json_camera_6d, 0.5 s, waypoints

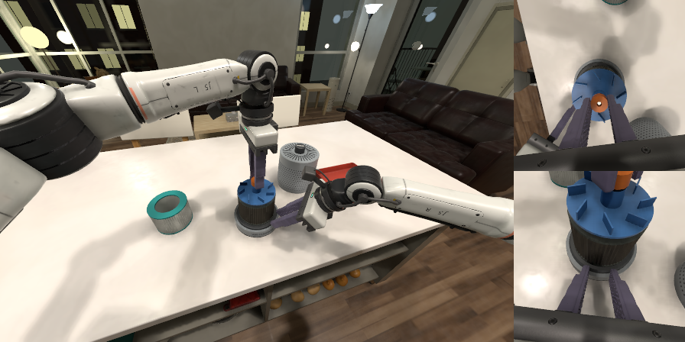R 66 143 521, -56 45 70, 44 -55 71, 36. L 0 23 467, 0 79 62, -32 -58 75, 28. Base. Head -5 38. Camera 474, 0 -79 -62
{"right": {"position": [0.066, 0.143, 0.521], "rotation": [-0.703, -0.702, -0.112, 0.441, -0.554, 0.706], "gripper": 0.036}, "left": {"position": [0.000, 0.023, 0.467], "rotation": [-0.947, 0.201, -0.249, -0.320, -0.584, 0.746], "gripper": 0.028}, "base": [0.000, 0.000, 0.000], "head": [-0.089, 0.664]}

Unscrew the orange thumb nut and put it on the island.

{"right": {"position": [0.066, 0.143, 0.521], "rotation": [-0.704, -0.702, -0.111, 0.441, -0.554, 0.706], "gripper": 0.036}, "left": {"position": [0.000, 0.023, 0.467], "rotation": [-0.946, 0.204, -0.252, -0.324, -0.583, 0.745], "gripper": 0.038}, "base": [0.000, 0.000, 0.000], "head": [-0.089, 0.664]}
